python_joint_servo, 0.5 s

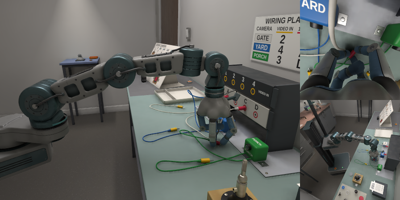R joints 49 -13 64 31 9 82 103, 602 -467 21, 3 -5 -100, -85 -52 0, 7, tips 0 -12 158, 31 0 158, 0 14 160, 24 0 98. Torso joints 532. Base. Camera 63 -824 393, 57 75 -34, 79 -61 -3
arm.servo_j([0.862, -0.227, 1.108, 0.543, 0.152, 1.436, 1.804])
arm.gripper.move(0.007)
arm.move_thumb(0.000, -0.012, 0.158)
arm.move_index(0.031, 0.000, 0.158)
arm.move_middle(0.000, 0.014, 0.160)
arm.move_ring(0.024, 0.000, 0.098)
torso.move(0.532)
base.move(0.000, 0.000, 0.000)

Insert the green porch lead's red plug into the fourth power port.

arm.servo_j([1.206, -0.742, 0.863, 1.047, 0.274, 0.945, 1.880])
arm.gripper.move(0.000)
arm.move_thumb(0.000, -0.011, 0.157)
arm.move_index(0.030, 0.000, 0.158)
arm.move_middle(0.000, 0.006, 0.155)
